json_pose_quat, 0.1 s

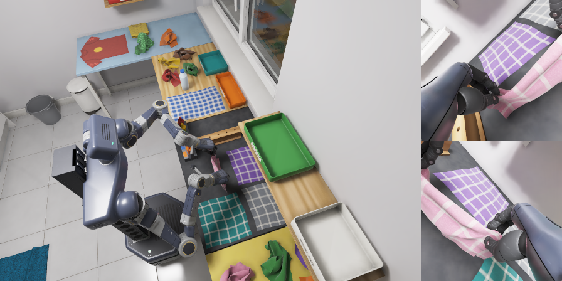R 519 -100 101, 17 1 -99, 95 28 16, 0, tips 18 46 120, 24 61 125, 5 59 125, -10 43 56, -22 42 51. L 514 91 103, 16 0 -99, -98 14 -16, 0, tips 15 -49 124, 24 -61 126, 4 -58 124, -10 -43 56, -22 -42 51. Base. Camera 361 -652 1338, 12 56 -82, 95 -29 -6
{"right": {"position": [0.519, -0.100, 0.101], "rotation": [0.066, 0.597, 0.798, 0.054], "gripper": 0.000, "thumb": [0.018, 0.046, 0.120], "index": [0.024, 0.061, 0.125], "middle": [0.005, 0.059, 0.125], "ring": [-0.010, 0.043, 0.056], "little": [-0.022, 0.042, 0.051]}, "left": {"position": [0.514, 0.091, 0.103], "rotation": [0.061, -0.655, 0.751, -0.054], "gripper": 0.000, "thumb": [0.015, -0.049, 0.124], "index": [0.024, -0.061, 0.126], "middle": [0.004, -0.058, 0.124], "ring": [-0.010, -0.043, 0.056], "little": [-0.022, -0.042, 0.051]}, "base": [0.000, 0.000, 0.000]}

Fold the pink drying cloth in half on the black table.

{"right": {"position": [0.502, -0.100, 0.084], "rotation": [0.081, 0.595, 0.797, 0.063], "thumb": [0.019, 0.067, 0.109], "index": [0.021, 0.044, 0.118], "middle": [0.006, 0.045, 0.117], "little": [-0.021, 0.041, 0.051]}, "left": {"position": [0.496, 0.091, 0.085], "rotation": [0.077, -0.654, 0.750, -0.064], "thumb": [0.020, -0.080, 0.106], "index": [0.021, -0.044, 0.119], "middle": [0.005, -0.044, 0.117], "little": [-0.021, -0.041, 0.051]}}
